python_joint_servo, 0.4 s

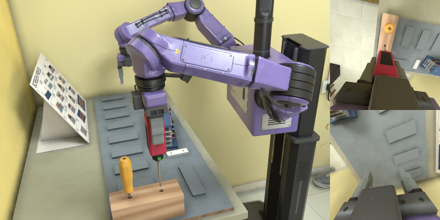R joints 147 29 29 87 -12 -91 -37, 543 -254 144, 0 0 -100, 100 -3 0, 70. L joints 156 53 38 76 -10 -133 66, 485 439 262, 0 0 -100, 13 -99 0, 46. Torso joints 655. Base. Camera 514 1118 662, -7 -89 -45, -99 11 -6
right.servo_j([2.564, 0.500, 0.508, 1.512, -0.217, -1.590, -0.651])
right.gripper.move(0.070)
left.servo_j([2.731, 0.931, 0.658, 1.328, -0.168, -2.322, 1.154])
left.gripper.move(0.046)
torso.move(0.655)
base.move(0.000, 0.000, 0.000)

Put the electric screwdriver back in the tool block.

right.servo_j([2.565, 0.500, 0.508, 1.513, -0.217, -1.589, -0.651])
left.servo_j([2.716, 1.000, 0.654, 1.423, -0.273, -2.231, 1.134])
left.gripper.move(0.036)
